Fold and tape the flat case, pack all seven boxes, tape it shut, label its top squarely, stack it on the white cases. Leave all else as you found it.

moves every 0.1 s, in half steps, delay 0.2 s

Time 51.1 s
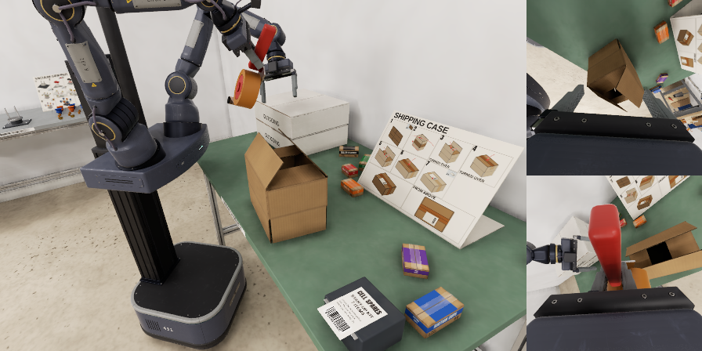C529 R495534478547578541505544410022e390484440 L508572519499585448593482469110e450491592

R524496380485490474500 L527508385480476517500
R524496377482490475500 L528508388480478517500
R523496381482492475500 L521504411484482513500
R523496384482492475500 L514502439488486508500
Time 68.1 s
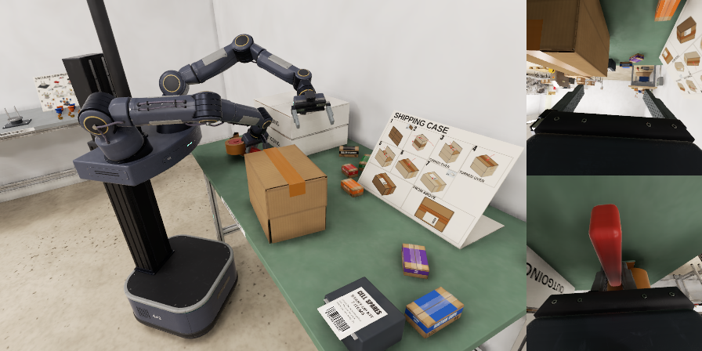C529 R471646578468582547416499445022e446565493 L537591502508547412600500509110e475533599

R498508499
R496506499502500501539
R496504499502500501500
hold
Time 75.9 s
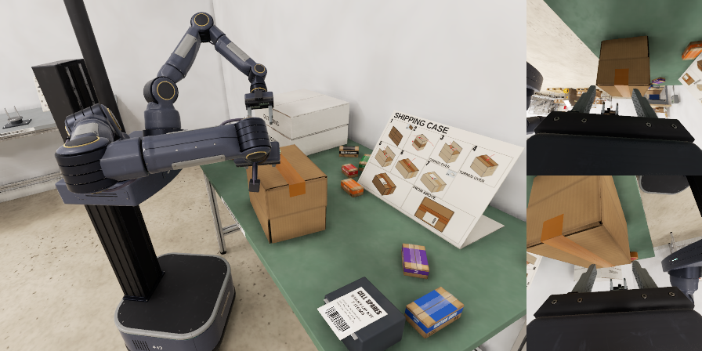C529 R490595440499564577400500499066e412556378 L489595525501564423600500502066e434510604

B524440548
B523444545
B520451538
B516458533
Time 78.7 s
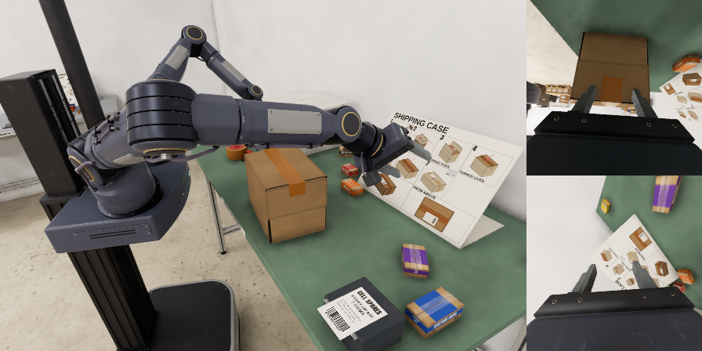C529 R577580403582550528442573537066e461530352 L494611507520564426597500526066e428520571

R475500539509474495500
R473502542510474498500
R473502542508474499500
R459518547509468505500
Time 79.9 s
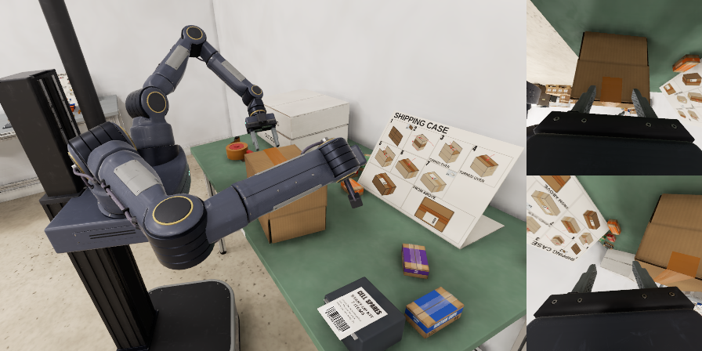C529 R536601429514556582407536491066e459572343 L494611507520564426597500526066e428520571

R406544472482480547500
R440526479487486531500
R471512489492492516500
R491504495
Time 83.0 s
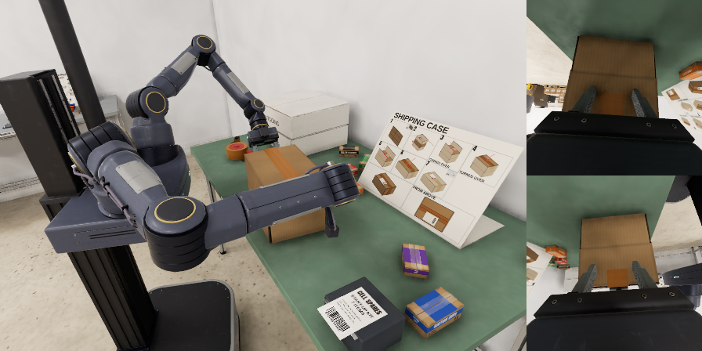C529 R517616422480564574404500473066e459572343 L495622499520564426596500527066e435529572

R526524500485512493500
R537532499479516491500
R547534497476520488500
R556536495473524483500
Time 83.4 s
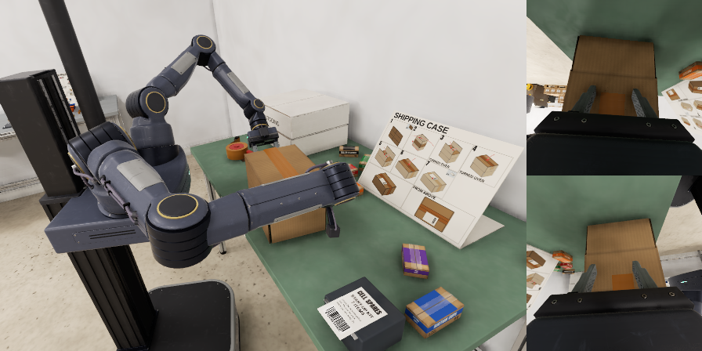C529 R520619422485569570402501478066e460571344 L495622499520564426596500527066e435529572

R564534491472526477500
R574528489475526471500
R581518487477526465500
R588506487478524461500e521460522
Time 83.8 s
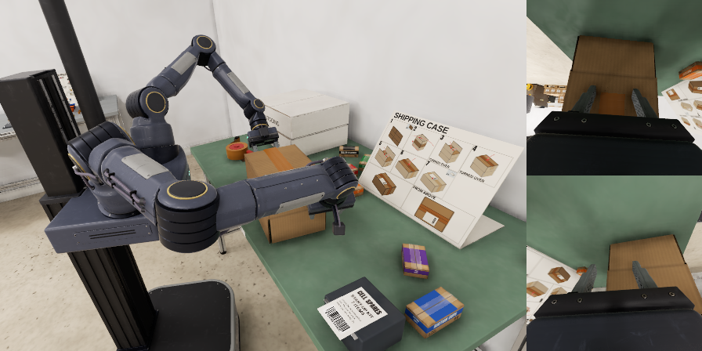C529 R532627421505582556401510494066e464566347 L495622499520564426596500527066e435529572

R592490496481520453500e523452529 Le499506504
R593472504486516447500e523448532
R584454518493508445500e520452532
R571436533499498445500e519450534
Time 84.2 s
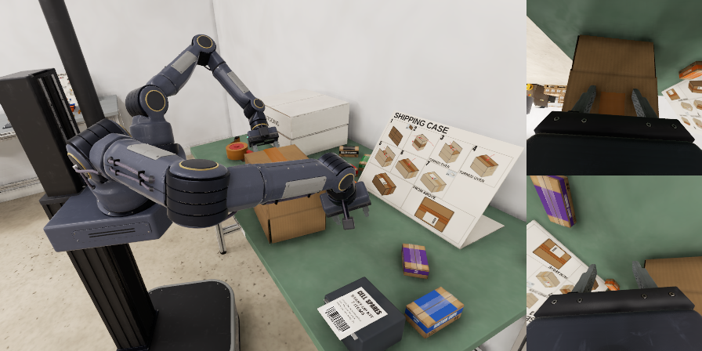C529 R551629419536584540407537507066e468558352 L495622499520564426596500527066e435529573

R556428551505486447500e518450535
R535424568511476452500e515454536
R516432560518474463500e507456532
R499450538523476478500e504462524
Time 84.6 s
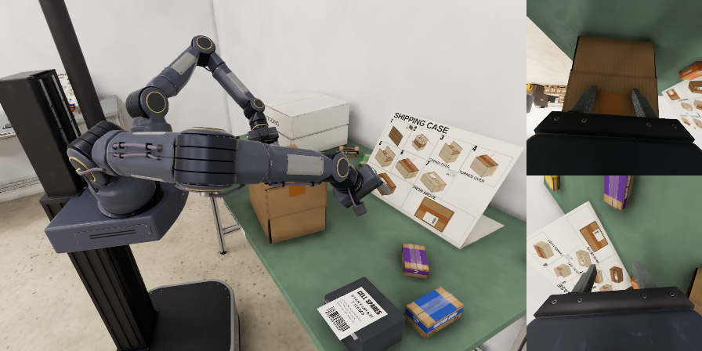C529 R567618425566564539428570506066e472547358 L495622499520564426596500527066e435530573

R488462518527478489500e502466520
R462478518530470504500e500466518
R447488514526466516500e500470518
R437500505518466522500e500476516
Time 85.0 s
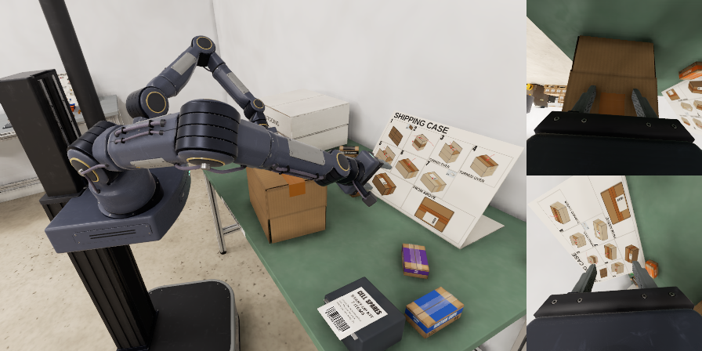C529 R569607434568544558442581507066e473539363 L495622499520564426596500527066e435530573

R426508496513466531500e499474517
R417512484507468539500e499474517
R415516474500472544500e497476516
R414516463496474546500
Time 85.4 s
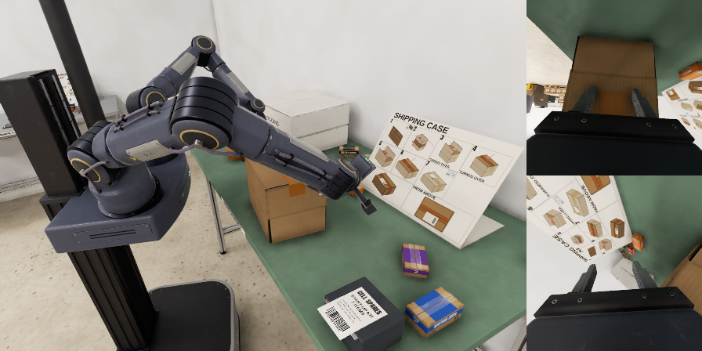C529 R556606435544542579429570502066e472533366 L495622499520564426596500527066e435530573

R416514457492478548500
R420510452489482545500
R429508454487486541500
R436504452485488540500
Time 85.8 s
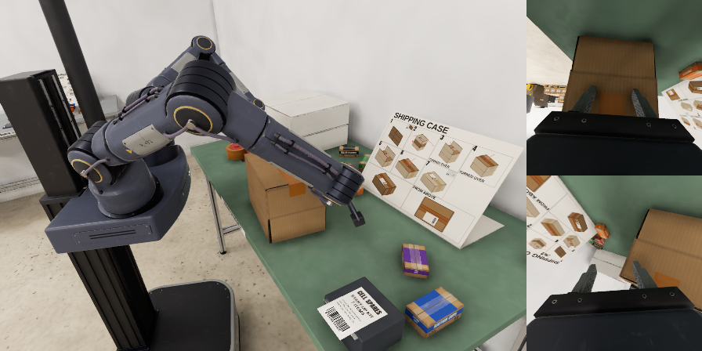C529 R538610428512554583410542486066e471527369 L495622499520564426596500527066e435530573

R446500455486492535500e499494504
R455498463487494528500
R468498473491496521500
R478498482494498513500
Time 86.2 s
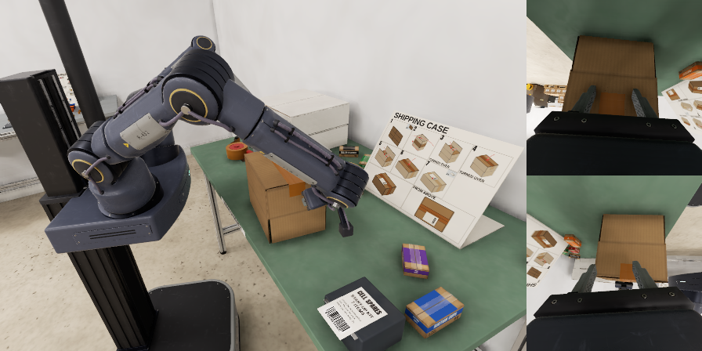C529 R524611418488562577404512475066e471524371 L495622499520564426596500527066e435530573

R486498489496498507500
hold
hold
R492514525500502500500 L500498500
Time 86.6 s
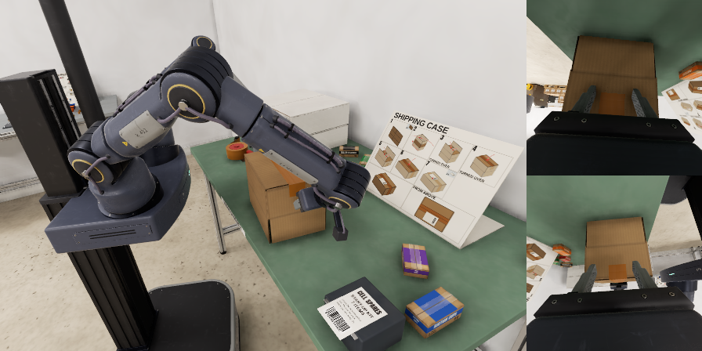C529 R519611414479564574404500473066e470523372 L495622499520564426596500527066e435530573

R486528548
R480538562
R480540562 L500500497
R484536554 L501500493
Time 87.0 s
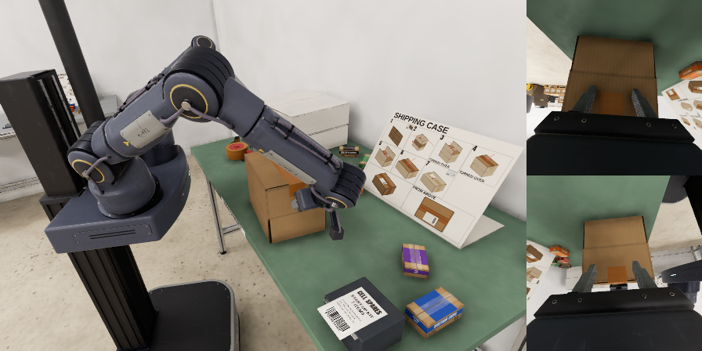C529 R518614419480564574404500474066e471523373 L495622499520564426596500527066e435530573

R487524541 L500498490
R490512528 L499498489
R493502515 L500498490
R495500512 L500498490
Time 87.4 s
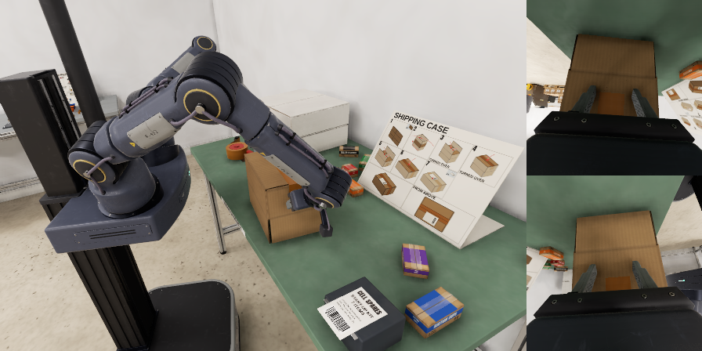C529 R515622430479564574404500474066e474526377 L496622498520564426596500527066e436530572

hold
hold
R495492512503500497500 L499490489500500497500
R495484512504500493500 L499482489501500493500
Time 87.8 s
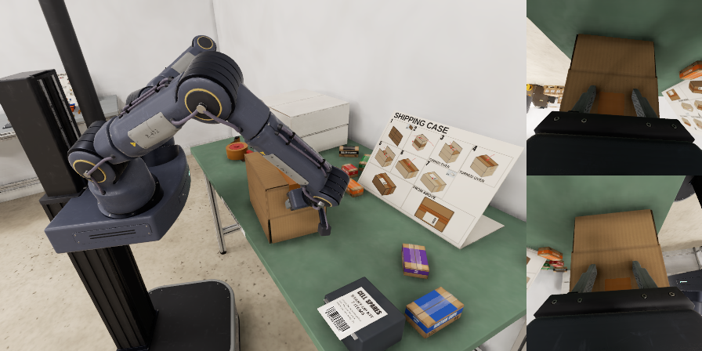C529 R514622431480565573404500474066e474526377 L496622498520565426596500527066e436529572

R493476512506500487500 L499476489501500486500
R493474512510500482500 L497476487502502481500
R494474511511500478500 L497474487502502476500
R494474511513500475500 L497474487503502471500
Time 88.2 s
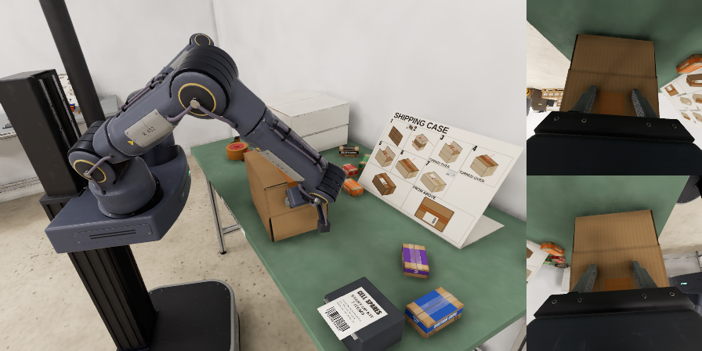C529 R514619431484565574404507474066e472523376 L496619498525565428596493527066e434527572

R493474512518498468500 L497476487502502466500
R494474511521498463500 L499476486502504457500
R493478512525496461500 L497478487499506455500
R494482513527494460500 L497482487498508452500
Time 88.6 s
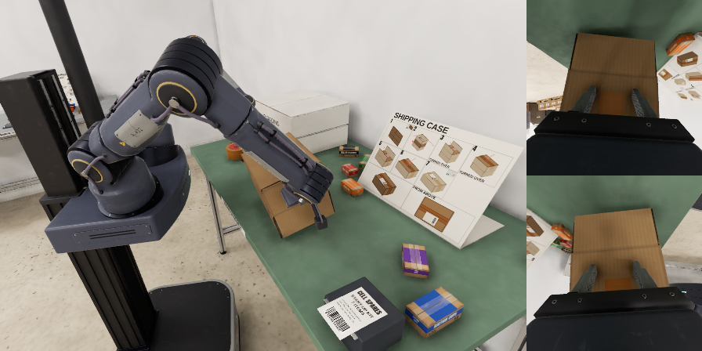C529 R514614431497560580408530475066e467520369 L496614498538560430592471525066e427529577

R494488513529490459500 L499488486497510451500
R494492513529488459500 L500492487495512452500
R494496513530486460500 L500496487497514451500
R494498513530482460500 L499498486497516451500
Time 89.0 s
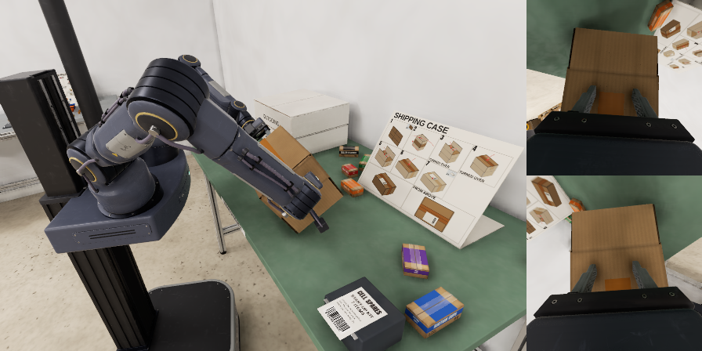C529 R514612431509544589422559478066e463525358 L496612498553544427578441521066e415546587

R494502513530480460500 L499500486497520451500
R493502515530478460500 L500502487495522452500
R491502514529474459500 L500502487497524451500e478622474
R491500514526472459500 L499502486498526452500e493606468
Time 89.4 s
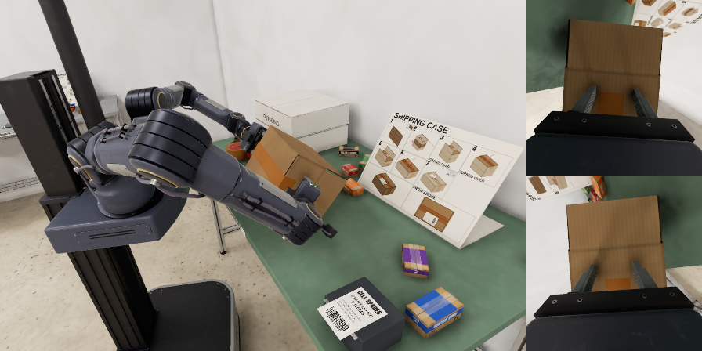C529 R514612432507523597445582485066e462540349 L496612498555523420555418514066e404573589

R494502513523470459500 L499502486500530453500e510588466
R494502513522470458500 L500502484503530453500
R494502513520468457500 L501502486505532453500
R493502515516466456500 L499502486509532455500
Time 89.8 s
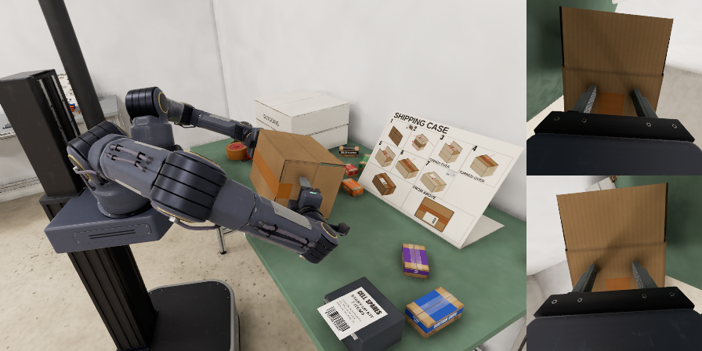C529 R514613432492505600474596493066e465555349 L496613497543505410526404507066e400594584

R494506513513466456500 L500506487510532456500
R494510511511466455500 L499510489513534456500
R494514508509468455500 L499512489517532457500
R494514508504470454500 L498512490519532458500
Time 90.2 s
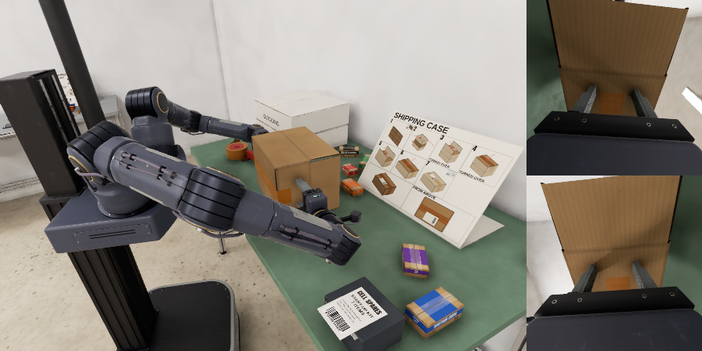C529 R514615432470500595507600502066e471566356 L496615497522500403494400498066e408602579

R495514509503470453500 L498512490522530458500e557490487
R495514509501470452500 L498512490524530458500e553486489
R495514509498474452500 L498514490525526461500
R494514508497478453500 L499512489525524461500
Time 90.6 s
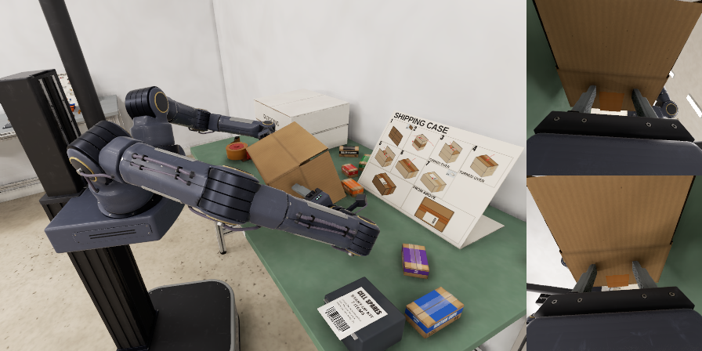C529 R514618432451510587538592511066e477571365 L496618498502511401462408489066e419600577

R494514508497478451500 L499512489527522460500
R495514509497480451500 L499512489529520459500
R495514509495484452500 L499514489527516460500
R495516509497488451500 L499518489527514460500
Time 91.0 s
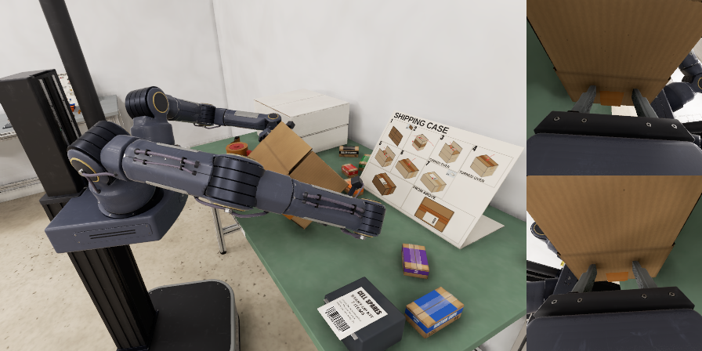C529 R514621432444530577565574518066e479567370 L496621498492530405435426482066e426595577

R495522509498490452500 L497522487527510458500e498488506
R495528509500492453500 L497526487524508458500e491496505
R494530511501496452500 L499528489524506458500e486496507
R494528511503498453500 L499528489522504458500
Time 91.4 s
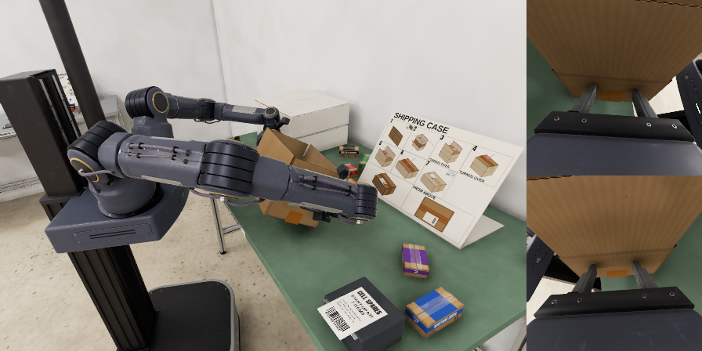C529 R514627431454553571587544524066e477557365 L496626498497553415414456476066e426589579

R495526509504498457500 L497528487518502460500
R494524511507500464500 L497526487514502465500
R494524511507500469500 L499524489510502469500
R494524511507502472500 L499524489507502472500
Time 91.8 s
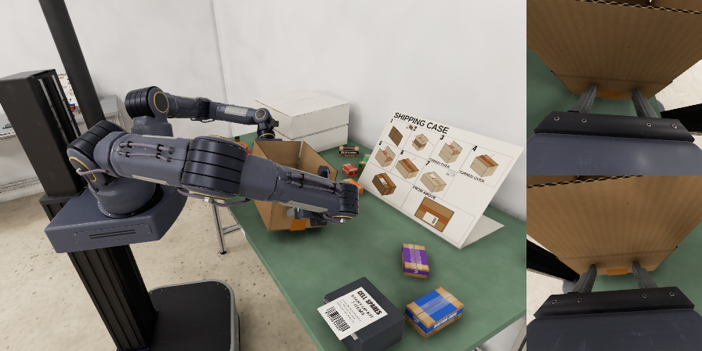C529 R514632431469563571595517526066e474554360 L496632498510563423405482473066e422589581

R494522511507502482500 L497522487505500481500
R495516509505500491500 L497516487502500491500
R496508507 L498508493e497518495
R497502503 L497502497e495514496
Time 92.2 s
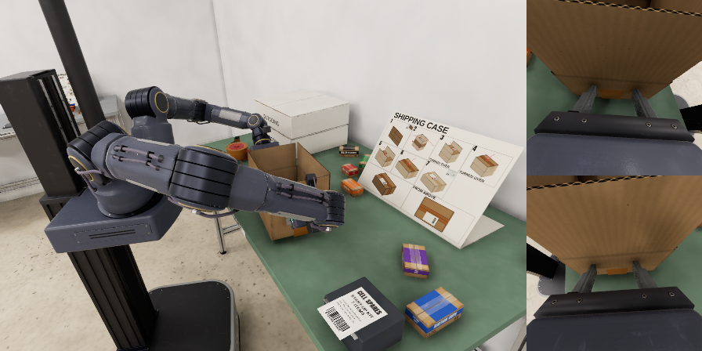C529 R514637431480565573596500526066e470555354 L496637498520565427404499473066e417591582

R501496493 L494496508
R505490478 L490490518498500499500
R507474467e487494484 L489476529
R507460467 L489462532
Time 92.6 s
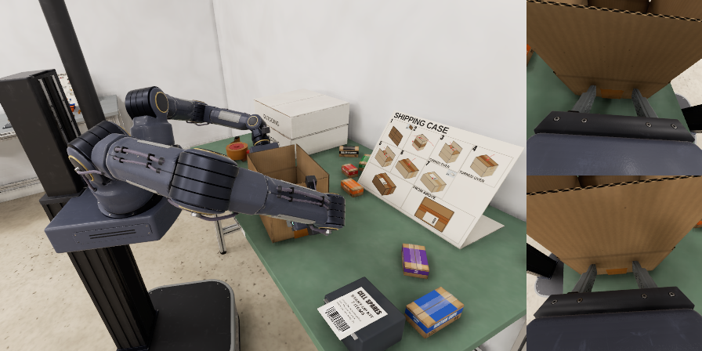C529 R515638430480564574596500527066e470557354 L495638499520565426404500473066e416592582

R505470478 L492470522
hold
R498500499
hold
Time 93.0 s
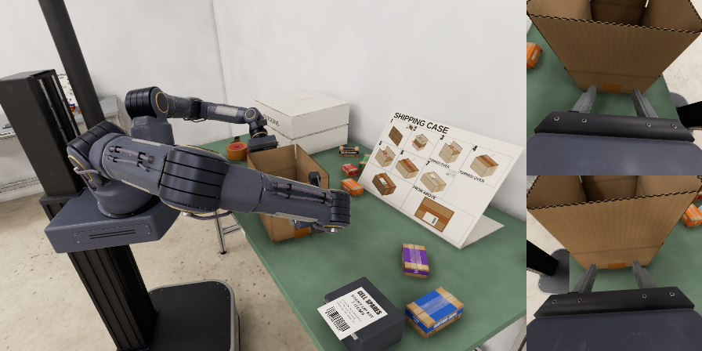C529 R516632425480564574596499526066e467554351 L493632505521564426404500473066e412589584

R497496500 L498494499
R498476499 L498474499
R499456494497502503516 L497450500503500500505
R507444469485514511500 L499422502515500504500e525430513
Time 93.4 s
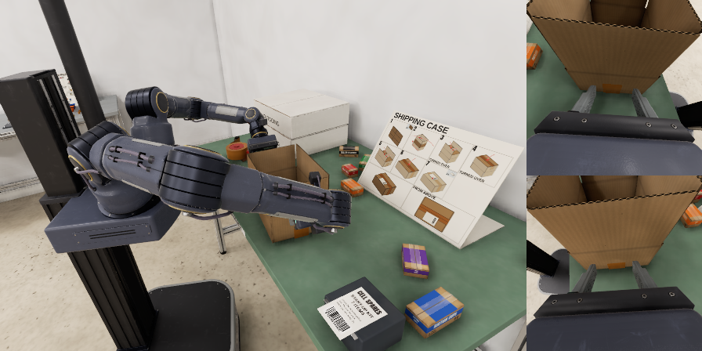C529 R516632425480564574596500526066e467554351 L494631505520564426404500473066e412588584

R514448442471526520500 L500402503526500509500e546392510
R523468413456542528500 L506390502537500512500e557362503
R527496398448554532500 L512398502539500512500e569362482
R532508389446562531500 L538412495541500513500e587374460
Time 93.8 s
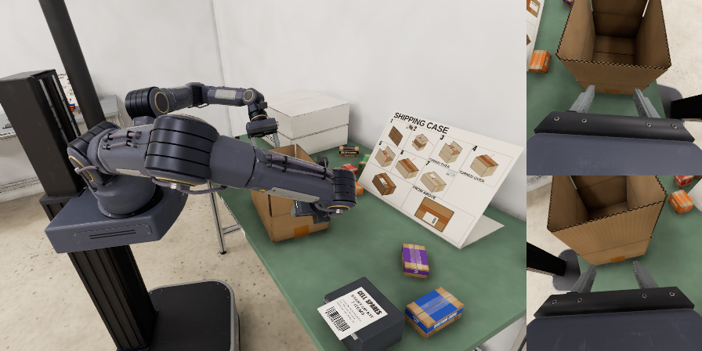C529 R518621416482573566598513512076e465542352 L494614505518575436404500473071e417573586

R531508388446566525500 L564432485541498513500e608398436
R532506386448570519500 L586458478542498512500e620424415
R531504388450572513500 L597484477542500512500e624452397
R530506385450574508500 L604498474542500512500e622470380
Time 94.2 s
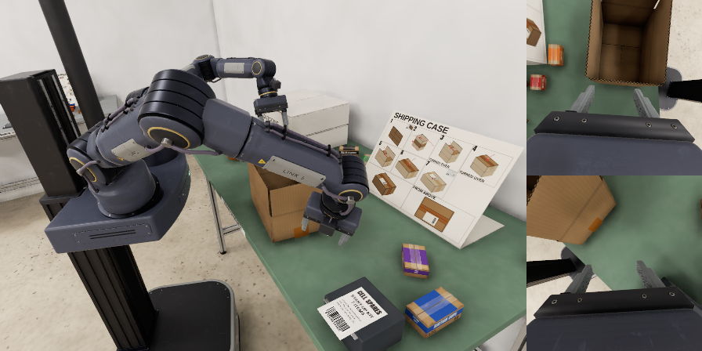C529 R525622392490591540586528458082e465529358 L504597503510592462404499472071e435547578

R531504391452572502500 L601502475542498512500e610484370
R524500411462562499500 L582502479535498508500e587496382
R517500436473546496500 L558502486526500506500
R507500467485524496500 L529504496516500503500
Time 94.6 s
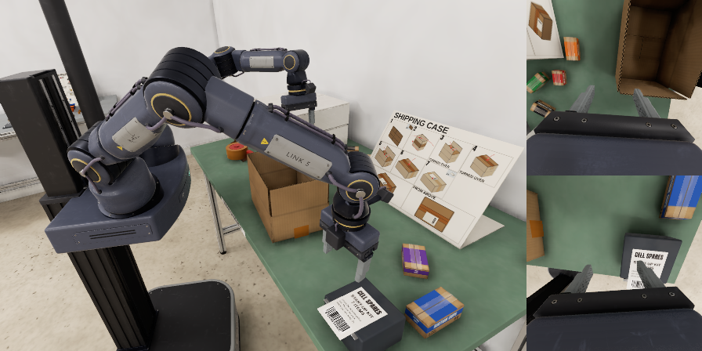C529 R532624369498600509550509414082e466523365 L526596498502600491404499471071e460539554

hold
hold
L497500503
hold
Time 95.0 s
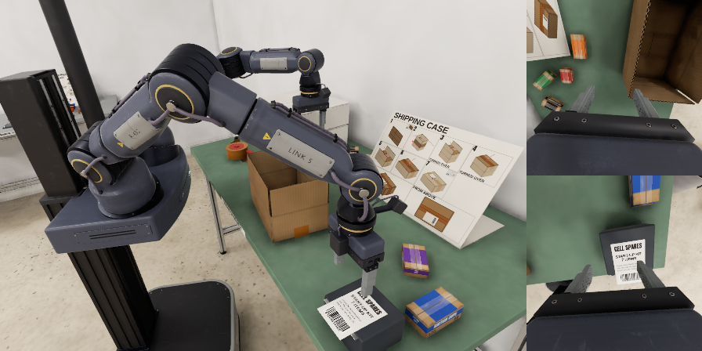C529 R533624362501600501536500407082e467522368 L532596496500600500404500471071e467539541

hold
R497498500 B504498501
B513494503
B527488506
R503502500499500502500 B540482509
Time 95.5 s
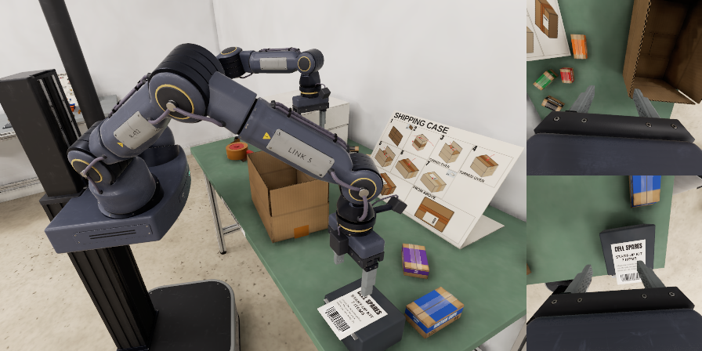C529 R534624362501600500536500407082e468522368 L532596496500600500404500471071e468539541

B549477511
B551476511
R496496499 B551477511
B546479510
